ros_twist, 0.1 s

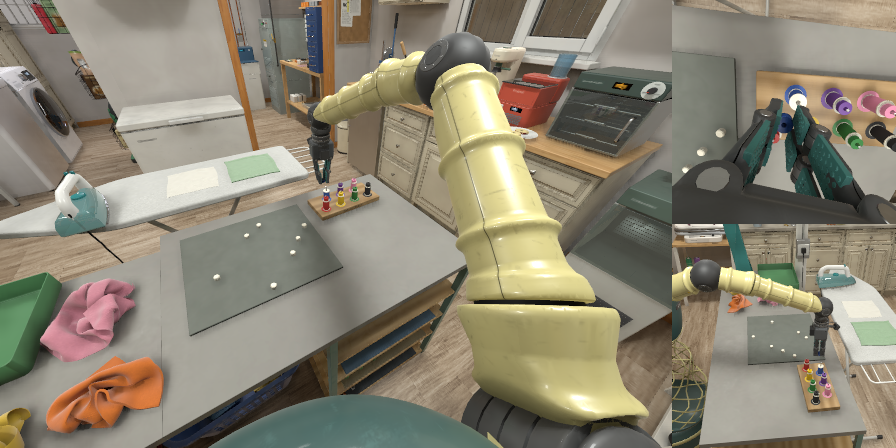R 941 -295 145, 0 1 -100, -5 -100 -1, 16. Base. Camera 129 -32 626, 71 -28 -65, -37 -93 0

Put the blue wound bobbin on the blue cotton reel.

twist: {linear: {x: 0.028, y: -0.060, z: 0.008}, angular: {x: 0.00, y: 0.00, z: 0.00}}
gripper: {position: 0.000}
cmd_vel: {linear: {x: 0.000, y: 0.000}, angular: {z: 0.00}}
